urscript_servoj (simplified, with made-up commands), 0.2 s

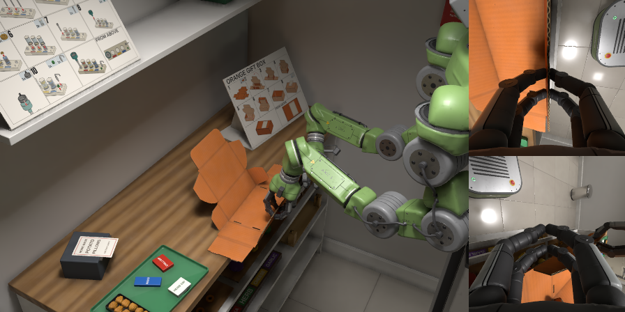R joints 25 -16 61 46 112 -159 -32, 410 -184 899, -14 73 -67, 11 68 72, 0, tips 19 -8 146, 18 5 146, -18 6 146, -18 -7 146. L joints -28 -25 77 52 32 -111 54, 479 10 916, 22 -3 -97, -96 15 -23, 0, tips 18 7 146, 18 -6 145, -18 -4 145, -18 8 146. Torso joints 764. Base. Camera 180 1187 1961, 29 -77 -57, -94 -35 0
right: servoj([0.4360, -0.2863, 1.0710, 0.8102, 1.9574, -2.7769, -0.5513])
right: rq_move(255)
right: set_thumb([0.019, -0.008, 0.146])
right: set_index([0.018, 0.005, 0.146])
right: set_middle([-0.018, 0.006, 0.146])
right: set_ring([-0.018, -0.007, 0.146])
left: servoj([-0.4809, -0.4431, 1.3486, 0.9048, 0.5584, -1.9446, 0.9483])
left: rq_move(255)
left: set_thumb([0.018, 0.007, 0.146])
left: set_index([0.018, -0.006, 0.145])
left: set_middle([-0.018, -0.004, 0.145])
left: set_ring([-0.018, 0.008, 0.146])
set_torso([0.764])
set_base([0.000, 0.000, 0.0000])

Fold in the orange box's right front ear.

right: servoj([0.4100, -0.0847, 0.8921, 0.7864, 1.8760, -2.6597, -0.6301])
right: set_thumb([0.019, -0.005, 0.145])
right: set_index([0.018, 0.001, 0.144])
right: set_middle([-0.018, 0.002, 0.145])
right: set_ring([-0.018, -0.003, 0.144])
left: set_thumb([0.018, -0.019, 0.131])
left: set_index([0.018, 0.035, 0.112])
left: set_middle([-0.018, 0.034, 0.114])
left: set_ring([-0.018, -0.031, 0.119])
set_base([0.000, 0.000, -0.0001])
